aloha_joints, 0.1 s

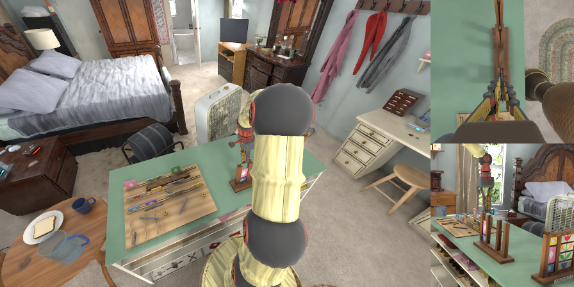R joints 42 8 22 104 -11 44 71, 400 -376 253, -4 -14 -99, -97 26 1, 8. Torso joints 293. Base. Camera 40 136 950, 56 -45 -69, -63 -78 0
[0.725, 0.132, 0.378, 1.811, -0.194, 0.766, 1.243, 0.06, 0.293, 0.000, 0.000, 0.000]

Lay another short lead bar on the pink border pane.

[0.724, 0.128, 0.383, 1.818, -0.196, 0.751, 1.249, 0.00, 0.293, 0.000, 0.000, 0.000]
